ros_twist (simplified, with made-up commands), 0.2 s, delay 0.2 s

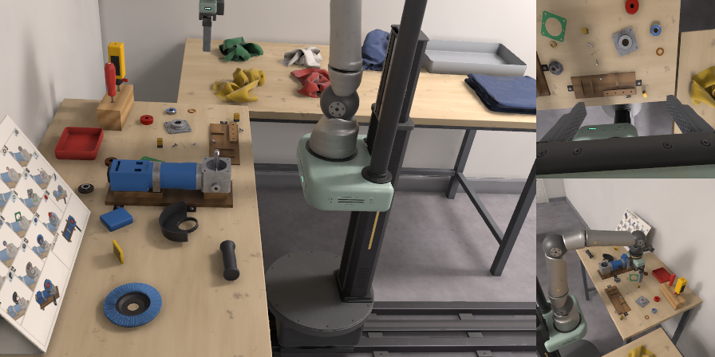R 437 -77 294, 1 0 -100, 1 -100 0, 110. Camera 419 1464 847, -11 -83 -55, -99 7 8

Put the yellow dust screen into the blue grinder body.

twist: {linear: {x: 0.056, y: 0.220, z: -0.061}, angular: {x: 0.09, y: -0.10, z: 0.16}}
gripper: {position: 0.067}
